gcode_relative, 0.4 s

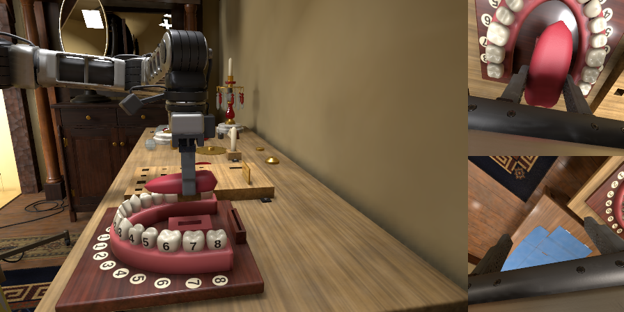R 395 -81 287, 0 0 -100, 0 100 0, 110. L 493 277 124, 0 0 -100, -62 79 0, 51. Base. Camera 779 -109 298, -44 86 -26, 89 46 1

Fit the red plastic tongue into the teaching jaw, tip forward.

T2 G91 G1 X-0.1 Y-0.2 Z-21.5 A0.0 B0.0 C0.0 S40.9
